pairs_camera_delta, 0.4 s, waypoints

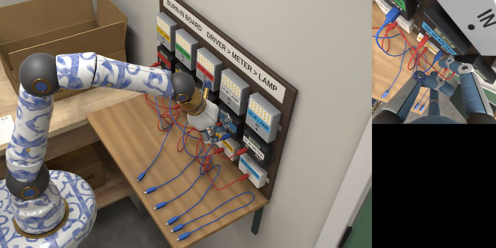R 89 22 1241, 41 45 79, 67 44 -60, 29, tips 0 29 102, 17 10 146, -17 10 147. Base. Camera 1053, 2 -73 -68

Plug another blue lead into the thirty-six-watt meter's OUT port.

position x=+6 y=+2 z=+4 rotation rx=+24.3 ry=+25.7 rz=+43.2 grip=-1 thumb thumb_x=+0 thumb_y=+0 thumb_z=+0 index index_x=+0 index_y=+0 index_z=+0 middle middle_x=+0 middle_y=+1 middle_z=+0
